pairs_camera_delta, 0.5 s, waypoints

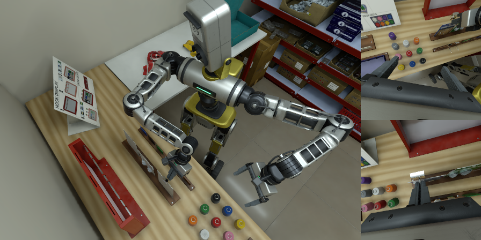R -45 256 953, -38 74 55, -66 -64 40, 3. L 238 262 806, -50 55 67, -21 -83 52, 110. Base. Camera 1147, 1 -54 -84

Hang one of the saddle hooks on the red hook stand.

R: position x=-161 y=+44 z=-115 rotation rx=-0.1 ry=-0.1 rz=+0.1 grip=-3 | base forward=+0 left=+0 turn_left=+0.0
